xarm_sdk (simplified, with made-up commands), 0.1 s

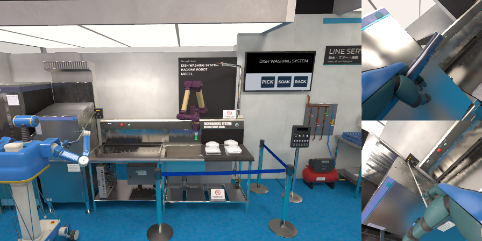R 477 -304 1300, 26 97 -5, 93 -26 -27, 96, tips 15 -12 123, 21 106 124, 4 106 125. L 607 -89 1067, 57 -12 -81, -80 14 -58, 19, tips 16 -30 124, 21 -64 125, 4 -64 125. Base. Camera -1891 -1547 2010, 97 1 -24, 1 -100 -1
right.set_servo_cartesian([477.4, -303.7, 1300.2, -99.6, -73.8, -5.6])
right.set_gripper_position(850)
right.move_thumb(15.0, -12.0, 123.1)
right.move_index(21.2, 105.6, 124.2)
right.move_middle(4.0, 106.3, 125.3)
left.set_servo_cartesian([606.5, -88.5, 1066.5, -144.4, -0.8, -100.3])
left.set_gripper_position(172)
left.move_thumb(15.5, -29.7, 124.4)
left.move_index(20.9, -64.1, 125.1)
left.move_middle(3.8, -64.0, 125.4)
base.move(0.0, 0.0, 0.0)

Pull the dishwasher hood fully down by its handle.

right.set_servo_cartesian([481.0, -305.1, 1298.3, -99.4, -73.7, -5.8])
left.set_servo_cartesian([611.2, -89.0, 1057.4, -145.0, -0.1, -99.9])
left.set_gripper_position(190)
left.move_thumb(15.5, -26.6, 124.4)
left.move_index(20.4, -67.6, 125.6)
left.move_middle(3.7, -67.1, 125.5)
